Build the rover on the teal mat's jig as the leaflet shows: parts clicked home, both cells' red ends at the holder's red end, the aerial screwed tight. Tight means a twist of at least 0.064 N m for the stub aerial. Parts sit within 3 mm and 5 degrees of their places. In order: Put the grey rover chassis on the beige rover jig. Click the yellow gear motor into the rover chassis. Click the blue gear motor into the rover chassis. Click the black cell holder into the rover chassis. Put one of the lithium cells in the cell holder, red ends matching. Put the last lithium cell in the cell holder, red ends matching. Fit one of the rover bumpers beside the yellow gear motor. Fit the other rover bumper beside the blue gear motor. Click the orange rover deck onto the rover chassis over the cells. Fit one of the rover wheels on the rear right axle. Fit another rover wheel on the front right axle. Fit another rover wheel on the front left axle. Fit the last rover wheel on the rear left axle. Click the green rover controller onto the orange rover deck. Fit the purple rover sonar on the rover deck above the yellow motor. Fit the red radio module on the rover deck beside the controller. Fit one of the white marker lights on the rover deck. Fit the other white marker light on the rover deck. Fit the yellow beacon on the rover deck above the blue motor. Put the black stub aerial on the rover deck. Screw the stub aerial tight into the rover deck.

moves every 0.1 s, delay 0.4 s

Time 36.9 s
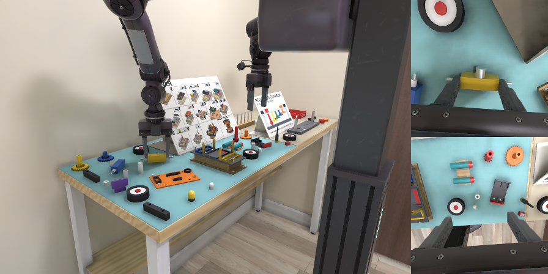C517 R552549505500600499564501577093e607448543 L460586471500600500598500518063e459466416

L537466490500488500500
L550475488500485500500
L559484486500482500500
L563491485499480500500e504505510
L564494485499479500500
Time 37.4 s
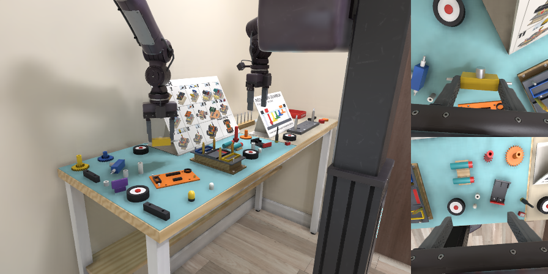C517 R552549505500600499564501577093e607448543 L467569470500600500596500528063e455457411

L564496485500479499500
L562497485500481499500
L557500486500485500500
L548506488500488500500
L530518492500492500500
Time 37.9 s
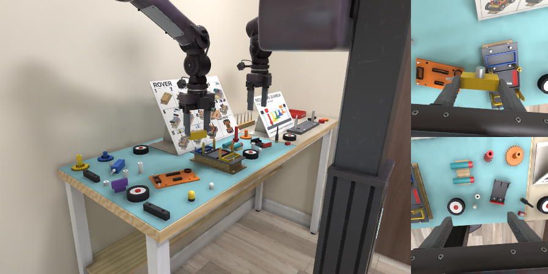C517 R553549505500600499564501577093e607448543 L499563463500600500580500560063e456458413

L514526495
L504525497e505512503
L500518498
L500509499
hold
